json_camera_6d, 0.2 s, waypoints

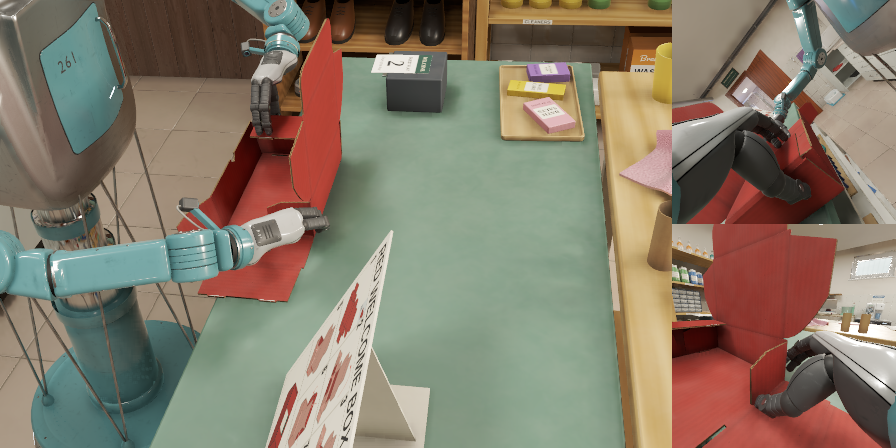R -67 11 1301, 23 9 97, 92 -35 -18, 60, tips 24 12 124, 21 88 125, 5 85 125. L -122 -177 1456, 4 99 16, 20 -16 97, 68, tips 15 -2 124, 21 -86 125, 4 -84 126. Base. Camera 1690, -7 -78 -62
{"right": {"position": [-0.067, 0.011, 1.301], "rotation": [-0.328, -0.931, 0.161, 0.917, -0.355, -0.181], "gripper": 0.060, "thumb": [0.024, 0.012, 0.124], "index": [0.021, 0.088, 0.125], "middle": [0.005, 0.085, 0.125]}, "left": {"position": [-0.122, -0.177, 1.456], "rotation": [-0.979, 0.003, 0.202, 0.199, -0.163, 0.966], "gripper": 0.068, "thumb": [0.015, -0.002, 0.124], "index": [0.021, -0.086, 0.125], "middle": [0.004, -0.084, 0.126]}, "base": [0.000, 0.000, 0.000]}

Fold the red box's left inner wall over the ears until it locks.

{"right": {"position": [-0.067, 0.016, 1.309], "rotation": [-0.335, -0.927, 0.169, 0.915, -0.362, -0.178], "gripper": 0.062, "thumb": [0.016, 0.008, 0.124], "index": [0.021, 0.086, 0.125], "middle": [0.005, 0.084, 0.125]}, "left": {"position": [-0.121, -0.174, 1.457], "rotation": [-0.980, 0.004, 0.201, 0.191, -0.300, 0.935], "gripper": 0.062, "thumb": [0.015, -0.004, 0.124], "index": [0.021, -0.081, 0.125], "middle": [0.004, -0.079, 0.126]}, "base": [0.000, 0.000, 0.000]}
